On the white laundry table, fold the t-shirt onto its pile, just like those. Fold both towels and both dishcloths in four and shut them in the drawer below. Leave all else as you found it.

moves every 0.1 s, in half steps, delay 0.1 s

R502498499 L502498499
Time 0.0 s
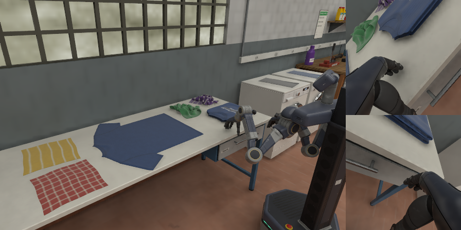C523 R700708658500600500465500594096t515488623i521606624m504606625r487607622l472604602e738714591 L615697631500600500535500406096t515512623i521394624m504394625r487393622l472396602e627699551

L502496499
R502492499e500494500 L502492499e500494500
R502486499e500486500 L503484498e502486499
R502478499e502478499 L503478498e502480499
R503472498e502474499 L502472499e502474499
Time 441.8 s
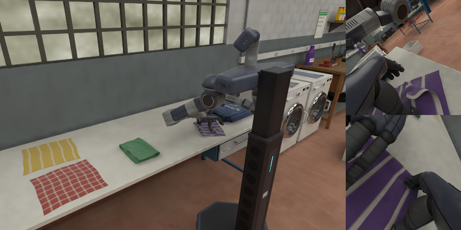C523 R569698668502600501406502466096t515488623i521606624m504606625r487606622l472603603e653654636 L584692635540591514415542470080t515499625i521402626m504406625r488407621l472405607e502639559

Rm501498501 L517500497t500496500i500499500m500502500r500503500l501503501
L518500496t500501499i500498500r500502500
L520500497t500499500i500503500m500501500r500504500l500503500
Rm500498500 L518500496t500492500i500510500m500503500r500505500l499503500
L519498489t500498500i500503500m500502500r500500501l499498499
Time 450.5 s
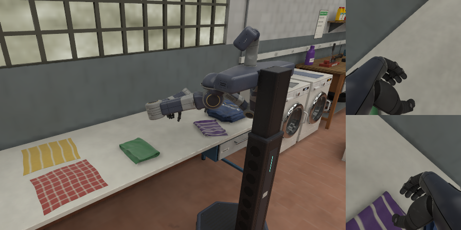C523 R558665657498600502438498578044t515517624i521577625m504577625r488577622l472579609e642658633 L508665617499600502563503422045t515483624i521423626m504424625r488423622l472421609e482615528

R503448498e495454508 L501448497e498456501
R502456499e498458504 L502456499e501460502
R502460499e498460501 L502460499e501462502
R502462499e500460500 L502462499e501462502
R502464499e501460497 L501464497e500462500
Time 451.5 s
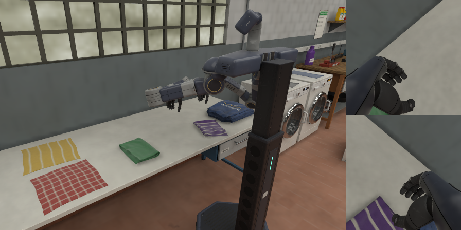C523 R559648657498600502438498578044t515517624i521577625m504577625r488577622l472579609e643639632 L508648616499600502563503422045t515483624i521423626m504424625r488423622l472421609e482596528

hold
hold
B500503500
B499507500
B499512500
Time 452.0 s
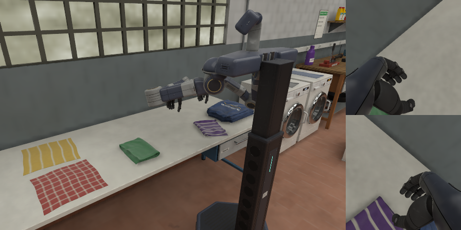C523 R558648657498600502438497578044t515517624i521577625m504577625r488577622l472579609e642639632 L508648616498600502563503422045t515483624i521423626m504424625r488423622l472421609e481596528

B499518500
B498523500
B497527501
B497531501
B497535500
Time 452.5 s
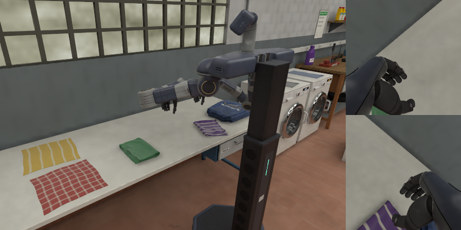C523 R549648648498600502438498578044t515517624i521577625m504577625r488577622l472579609e635639625 L499648608498600502563503422045t515483624i521423626m504424625r488423622l472421609e474596520

B497539500
B496543501
B496547501
B496551501
B495554501
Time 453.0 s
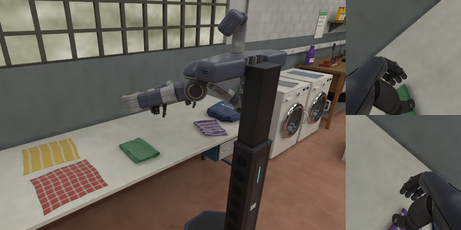C523 R532648632498600502437498578044t515517624i521577625m504577625r488577622l472579609e618639610 L481648591498600502563503422045t515483624i521423626m504424625r488423622l472421609e457596505

B495557501
B495560500
B494562500
B494564501
B494566501
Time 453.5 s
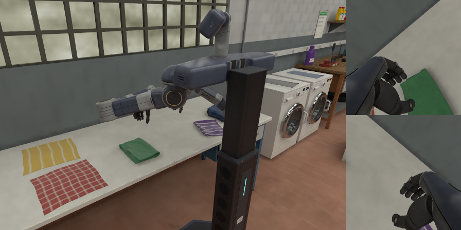C523 R508648609498600502437498578044t515517624i521577625m504577625r488577622l472579609e594639587 L457648568499600502563503422045t515483624i521423626m504424625r488423622l472421609e434596482

B494568501
B494568501
B494569501
B494570501
B494570501
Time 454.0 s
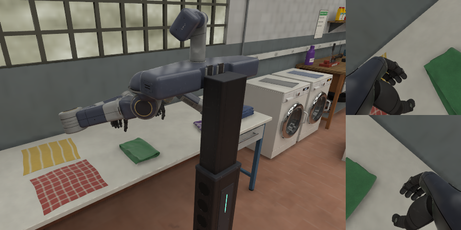C523 R480648582498600502437498578044t515517624i521577625m504577625r488577622l472579609e567639561 L429648541499600502563503423045t515483624i521423626m504424625r488423622l472421609e407596455

B494569501
B493568501
B494568501
B494567501
B494565501
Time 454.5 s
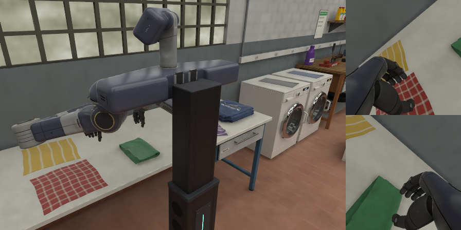C523 R452648555498600502437497577044t515517624i521577625m504577625r488577622l472579609e539639534 L402648514498600502564503423045t515483624i521423626m504424625r488423622l472421609e379596428

B494562501
B495560501
B495558500
B495555500
B495552501
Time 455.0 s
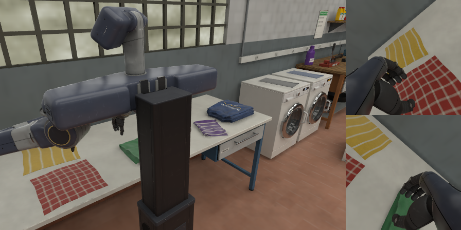C523 R427648531498600502437498577044t515517624i521577625m504577625r488577622l472579609e514639510 L377648490499600502564503423045t515483624i521423626m504424625r488423622l472421609e355596403

B496549501
B496545500
B496541500
B497537501
B498532501
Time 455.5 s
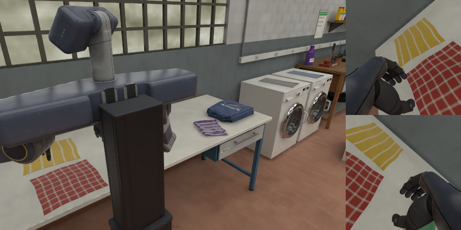C523 R409648513498600502436497577044t515517624i521577625m504577625r488577622l472579609e495639492 L359648471499600502564503423045t515483624i521423626m504424625r488423622l472421609e336596384

B498528500
B498524500
B498519500
B498514500
B499509500
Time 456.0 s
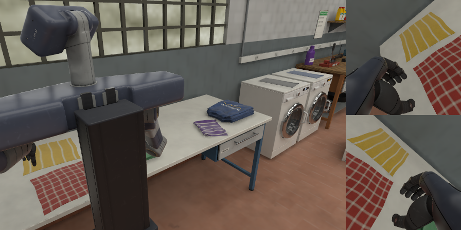C523 R399648503498600502436498577044t515517624i521577625m504577625r488577622l472579609e484639481 L349648462499600502564503423045t515483624i521423626m504424625r488423622l472421609e325596374

hold
hold
hold
hold
hold
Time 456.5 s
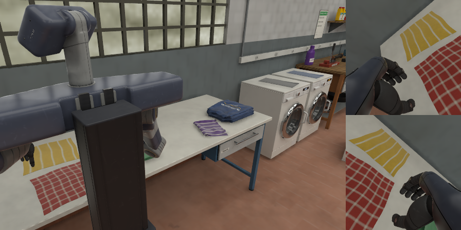C523 R398648503498600502436498577044t515517624i521577625m504577625r488577622l472579609e483639480 L348648461498600502564503423045t515483624i521423626m504424625r488423622l472421609e324596372

hold
hold
hold
hold
R486522516 L491522520
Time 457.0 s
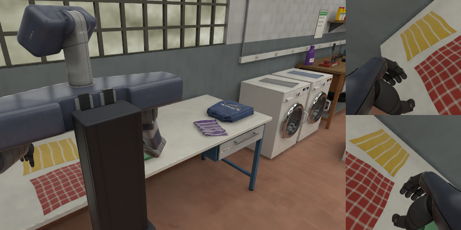C523 R398648502498600502436497577044t515517624i521577625m504577625r488577622l472579609e483639480 L348648461499600502564503423045t515483624i521423626m504424625r488423622l472421609e324596372

R470546532 L479546539
R463554539 L473554544
R463554539 L471554545500502500500e508518528
R465552538501502502500 L473552544e509516530
R464552536 L475552543e511518533
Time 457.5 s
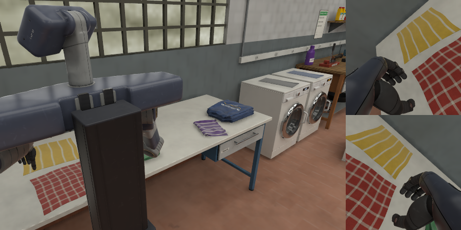C523 R389661512499600501436498577044t515517624i521577625m504577625r488577622l472579609e480639480 L341661472499600502563502423045t515483624i521423626m504424625r488423622l472421609e325601378

R465552538 L475552543e512518535
R465552538 L473552544
R463552539 L474552546
R462554537 L474552546501502502500
R464552536503502501500 L473552544
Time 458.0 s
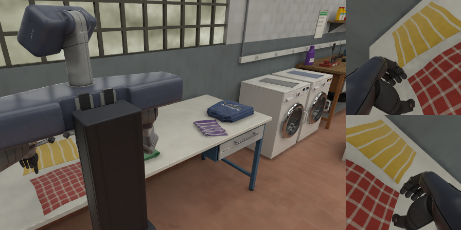C523 R379676522498600501437498577044t515517624i521577625m504577625r488577622l472579609e474637483 L334676485499600501563502422045t515483624i521423626m504424625r488423622l472421609e329606388

R467550534e464480517 L476548541e522514543
R479542522 L485542525e517510532
R492534510 L493534511
R498530504 L498528504
R499528503 L500528500
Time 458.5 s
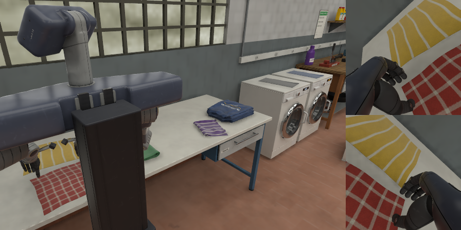C523 R373688529499600502437498578044t515517624i521577625m504577625r488577622l472579609e467634486 L329688493498600501562502422045t515483624i521423626m504424625r488423622l472421609e334610397

R498528501500500500500 L498530501
R497528502 L498528504
R498524501 L499522503
R502516499 L500514500
R503512498 L502512496
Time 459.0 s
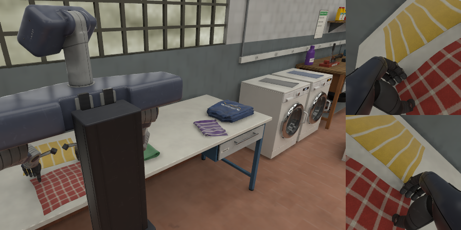C523 R372696530499600502437498578044t515517624i521577625m504577625r488577622l472579609e465634485 L328696493498600502563502422045t515483624i521423626m504424625r488423622l472421609e337614399

R503512498 L502512496
R502512499 L502512499
R502510499 L502510499
R502506499 L502506499
Rr500497500l500497500 Lt500497500i500502500m500502500r500502500l500502500
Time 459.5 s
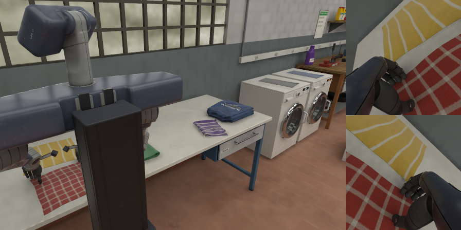C523 R372698530498600502437497578044t515517624i521577625m504577625r488577622l472579609e464635484 L328698493498600502563503422045t515483624i521423626m504424625r488423622l472421609e339616399

R502506496t500505500i500497500m500498500r500494500l500494500 L501506497t501493499i500504499r500506500l500506500
Rt500503500m500496500r500497500l500497500 L502506496t501485498i500508499m500504499r500506500l500506500
R504506495t501506499i500497499m500498499r500496500l500497500 L503506493t502475494i500513497m500507498r500505500l500505500
R506506494t502516497i500493499m500496499r500497500l500497500 L503504493t503472492i499515497m500509498r500504500l500504500
R506506494t501501500i500499500m499500500 L504502495i499512498m500508499r500505500l500505500e497496499
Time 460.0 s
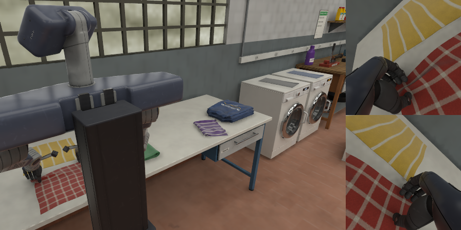C523 R372698529499600502437498578037t515521624i521573625m504573625r488572622l472574609e464635484 L329699493498600502563503422017t516464621i521434623m504430624r488429622l472428609e339616399

Rt501507499i500496500m500497500r500497500l500497500 L504500495t501494499m500506500r500506500l500506500
R507504496t501517496i500490498m500493499r500496500l500496500 L504500495t499503502i500503500r500507500l500506500
R508504493t503528490i499483496m500490498 L504500495t499506504i501502501m500502501r500506500l500505500
R506502494t502525490i499485496m500490498r500496500l500496500 L506500494t499507504i501500501r500505500l500505500
R504502495t501514494i500489497m500492498r500495500l500495500 L505502492t499506503
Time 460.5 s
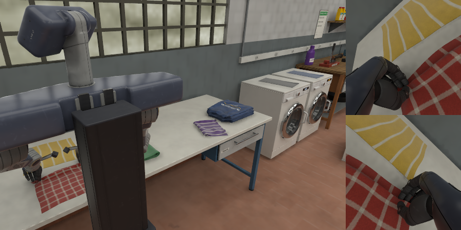C523 R373699528498600502437497578001t517546618i520559623m504564623r488566622l472569609e465636483 L329699492498600502563503422003t516458620i521441624m504438624r488439622l472436609e338616398

R504500495t501507498i500491498m500495500r500495500l500494500 L505502492t499504502m500501501r500503500l501504500
R506500494t501506499m500496500r500495500l500495500 Lt500503501
R506502494t500505499m500496500r500496500l500496500 L503502493r500502500
R506502494t500504499i500491498r500496500l500496500 L505504492t500499500i500501500m500501500l500501500
Rt500503500i500491498r500497500 Lt500494498i500504499m500502499
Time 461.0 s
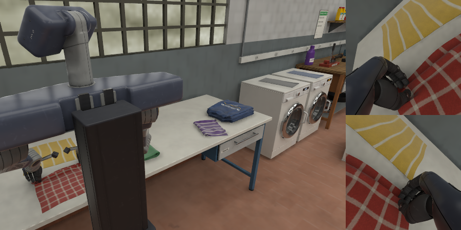C523 R374699528498600502437497578000t517547618i521560624m504559624r488559622l472561609e466637482 L330699491498600502562503422008t516463623i521440624m504439625r488443622l473441609e338616397

R504502495t500506498i500490497m500496499r500497500l501497500 L506504494t501488496i499507498m500504499
R506504494t500508497i499489496m500495499 L506502494t502481491i499511496m500506498r500501500l500501500
R506504494t501512495i499487495m500495499r500498500l500498500 L505502492t503480491i499512496m500507498
R506504494t501515493i499485494m501495498 L503502493t503479489i499514495m500506498r500502500l500501500
R506504494t502517492i499483494m501494498r500498500l500499500 L503502493t503478489m500505498l500501500
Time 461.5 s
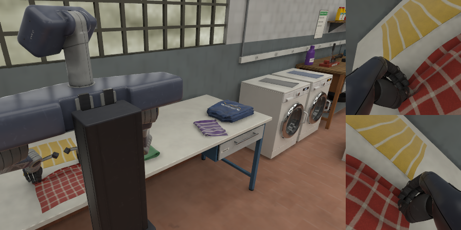C523 R375699527498600502437497578000t517548619i521559625m504556624r488555622l472557609e467637482 L331699490498600502563503422000t516456621i521443624m504444623r488444622l473442609e338617396

R506504494t502518490i499482493l500499500 L503504493t503477488i500516494m500506498r500502500l500502500
R506504494i499481493m500493497l500498500 L503504493t504477488r500502500l500502500
Rt502519490m500493497r500498500 Li500518493r500502500l500502500
Ri500480492 Lt503477488i498518493m501506498r500502500l500502500
Rt503520489m501492497l500499500
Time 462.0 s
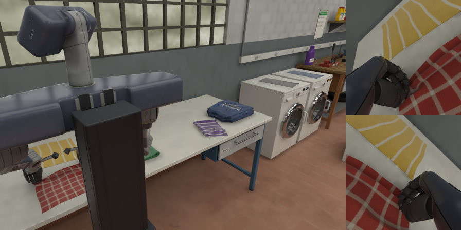C523 R375698526498600502437497578000t516548620i519559625m504555624r488553622l472555609e468638481 L331698489498600502563503422000t517455621i524443625m504446623r488447622l472445609e337617396

Ri500480492l500499500 Lt502476488m500506498r500502500l500502500
Rr500499500 Lt503476487i498519492
Rt502521489l500499500 Li498519492m500506497
Ri498480492 Lt503475486m501507497r500501500l500501500
Lt503477487i494516493
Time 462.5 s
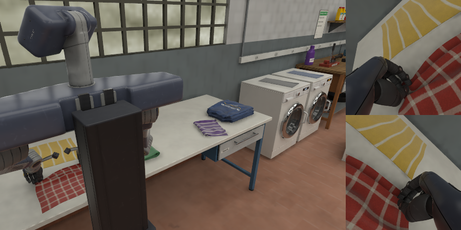C523 R375698526498600502437497578000t517548620i521559625m505554624r488551622l472553609e468638481 L332699490498600502562503422000t516453621i525445625m504447623r488449622l472447609e337617396

Ri500479492 Li495517493
Rm500493497 Lt504478488
Rr500499500l500499500 L500504496i497519492r500501500l500501500
R504500495500500500500t501522488m500494497 L499498494500500500500t507478488m501508496
R505492492 L502492492501500502500t507477488i500521491m501509496r500501500
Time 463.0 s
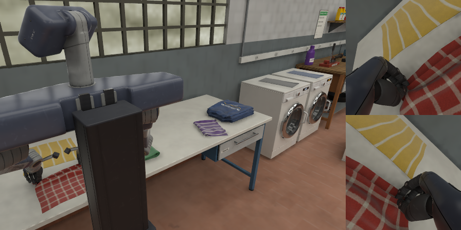C523 R375698526498600502437497578000t519548620i526556626m504551623r488551622l472553609e468638481 L332698489498600502562503422000t513451620i522444626m504446625r488450622l472448609e337617396

R505484492501500502500r500499500l500499500 L505486492r500501500l500501500
R506480494i493481492 L506480491501500502500
R508480493503500501500e507496503 L505478492503500501500r500501500
R508482493503500501500i493480491m500494497 L505482492503500501500
R508480490504500502500r500499500 L508482490502500503500
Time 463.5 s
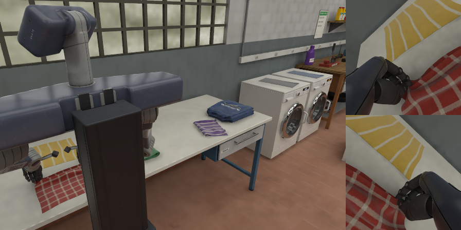C523 R377694524497600504437495578000t518549620i525557626m504551623r488549622l472551609e471639480 L333694488497600504562505422000t515449620i526447625m503446625r488451622l472449609e336616392

R511478487504500502500l501499500 L511478487502500503500
R514476484502500503500t501522488 L513476483504500502500e491494485
R513476483502500503500i491482492 L513476483504500502500
R513478483504500502500 L514476484504500502500
R512478486504500502500i492480492m501494498 L512478486504500502500
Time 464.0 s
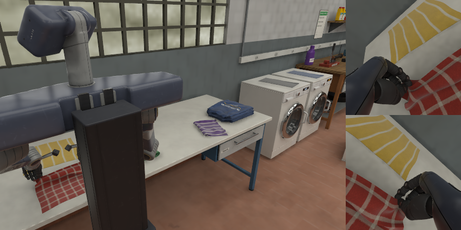C523 R379688521494600507438491578000t517550620i525557626m503551623r488549622l473550609e475641477 L336688484495600507562509422000t515449620i526447625m503446625r488452622l472449609e334615388

R509486492i495479491 L508488490
hold
Rt502523487i493479491m501493497r500499500l500499500
hold
hold
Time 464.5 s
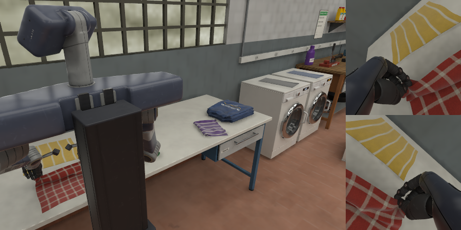C523 R380686520493599508438490578000t517550621i527556626m504550624r488548622l473550609e477642475 L337686483494599508562510422000t515449620i526447625m503446625r488452622l472449609e333616385

Ri494479490 L501498497
hold
Ri495478490r500499500
hold
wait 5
Re494506490
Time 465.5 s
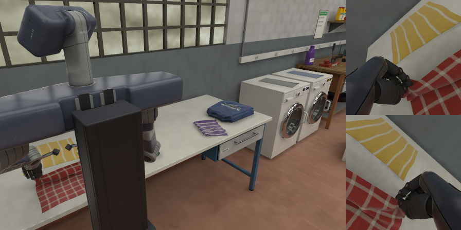C523 R380686520493599508438490578000t517550621i525557627m503551624r488547622l473549609e477642475 L337686483494599508562510422000t515449620i526447625m503446625r488452622l472449609e333616385

Re489512478
R503498493 L504496495
R512486486503500501500e503512475 L512486486501500502500
R521476478504500502500e514516466 L519476477502500503500
R525472471505500504500 L523472472505500504500t504479488
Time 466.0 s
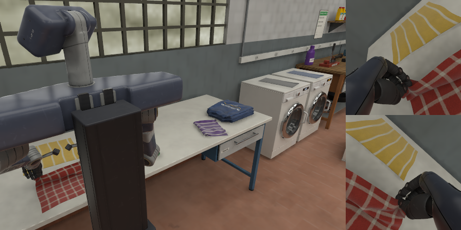C523 R381685518493599508438489578000t517550621i525557627m503551624r488547622l473549609e476645470 L338685482493599509562511422000t515449620i526447625m503446625r488452622l472449609e333616384

R525474471 L523474469
R523482472504500502500 L522482470504500502500e496498479
R521490473504500502500 L521488473504500502500
R523492472504500502500 L521490473502500503500l501501500
R525492471504500502500 L525492471502500503500
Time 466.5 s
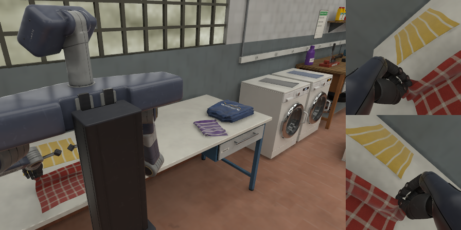C523 R387679511490599512438484577000t517550621i525557627m503551624r488547622l473549609e481649458 L343679474491599513562516423000t515449620i526447625m503446625r488452622l472449609e332616377

R526498470504500502500 L526498470504500502500
R525506468504500502500 L525506468504500502500
R525508468504500502500 L525510468504500502500e508512479
R525508468504500502500 L525510468502500503500
R521512473502500503500 L523510472502500503500
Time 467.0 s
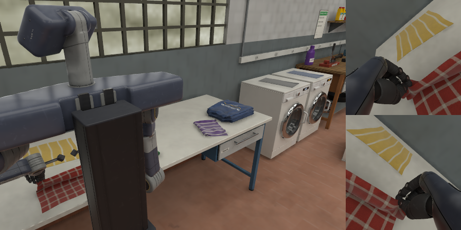C523 R394680503488598516439480576000t517550621i525557627m503551624r488547622l473549609e481652435 L350680466488598516561520423000t515449620i526447625m503446625r488452622l473450609e334620370

R520514479502500503500 L519512477
R520514479 L518516480503500501500
R520516479503500501500 L518516480
R520516479e493482446 L520514479502500503500
R518514480504500502500e495482454 L518514480
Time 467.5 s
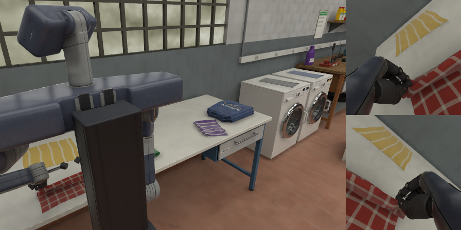C523 R399683497486597518439477576000t517550621i525557627m503551624r488547622l473549609e478648414 L355683460486597518561523424000t515449620i526447625m503447625r488452622l473450609e337623365

R516512483e505488469 L515512482501500502500
R513510487e510492485 L511510487503500501500
R510510489501500502500e512494488 L510510489
R510510489e511496491 L511510491501500502500
R508506493e507498496
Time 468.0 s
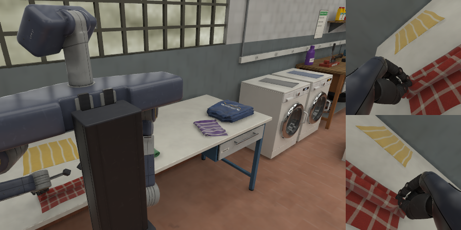C523 R402687492484597520439475575000t517550621i525557627m503550624r488547622l473549609e479645406 L358687456485597520560525424000t515449620i526447625m503447625r488452622l473450609e339625362

Re502500499 L502500496
hold
hold
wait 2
R503498501
R501498502
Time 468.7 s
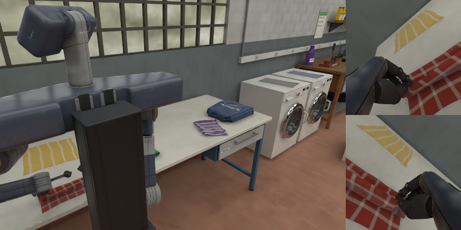C523 R403688492484597520439475575000t517550621i525557627m503550624r488547622l473549609e480645405 L359688455484597520560526424000t515449620i526447625m503447625r488452622l473450609e339626361

hold
R503500501
hold
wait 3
R494486509499500498500 L494488509497500499500
R485476518496500498500 L485476518495498496500
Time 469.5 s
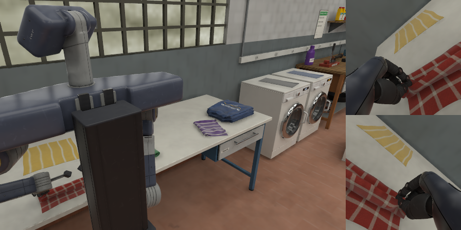C523 R402687492484597519439475575000t517550621i525557627m503550624r488547622l473549609e480645405 L359687455484597520560525424000t515449620i526447625m503447625r488452622l473450609e339625362

R484472524495500496500 L483472522495500496500e484482519
R486472523494500494500 L484472524495500496500
R485472521494500494500 L483470522494500494500
R485472521493500497500 L485472521492500495500
R485474521493500497500 L485472521493500497500
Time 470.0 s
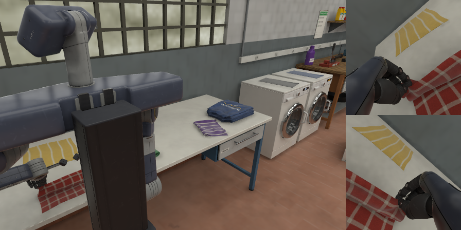C523 R397680498489598515438482576000t517550621i525557627m503551624r488547622l473549609e480650421 L354680461489598514562518423000t515449620i526447625m503447625r488452622l473450609e336621366

R486476523495500496500 L483474522495500496500
R484476524494500494500 L481476523495500496500
R481476523492500495500 L481476523495500496500e485476525
R481476523493500497500 L481476523495500496500e485474525
R483478522495500496500 L483478522495500496500
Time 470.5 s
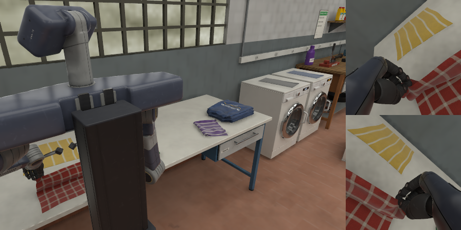C523 R393674505493599509438489578000t517550621i525557627m503551624r488547622l473549609e482651450 L349673468493599509562511422000t515449620i526447625m503447625r488452622l473450609e332616373

R484490519496500498500 L484492519495500496500m502510496
R485504518496500498500 L485504518
R487510517 L487510517499500498500m501510495
R488512519499500498500 L486512516r500501500
R487512517 L487512517499500498500
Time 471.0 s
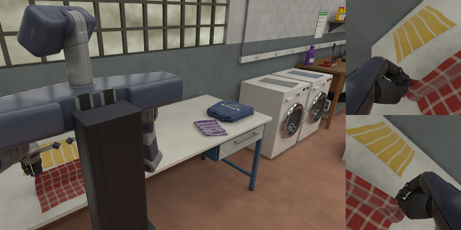C523 R388673510496600505438493578000t517550621i525557627m503551624r488547622l473549609e479648464 L344673473496600505562507422000t515448620i527447625m504447626r488452622l473450609e331613378

R489510516499500498500 L489510516
R500514500501500502500 L500512500501500502500e502502503
R514516484505500504500 L513516483505500504500e504510488
R522516475506500506500 L519516474506500506500
R521514473506500506500 L521516473506500506500
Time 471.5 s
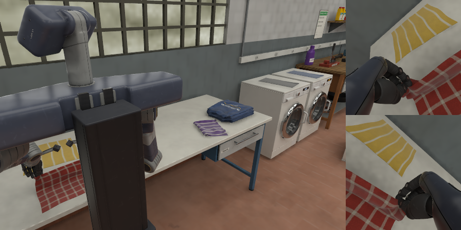C523 R388678511495600506438492578000t517550621i525557627m503551624r488547622l473549609e479648464 L344678474495600507562508422000t515448620i526447625m504447626r488453622l473450609e332614379

R520516476506500506500 L519516474506500506500
R520518479507500503500 L519516477505500504500
R516518481507500503500 L516518481504500502500
R515516482 L515518482504500502500
R516518483504500502500 L515516482505500504500
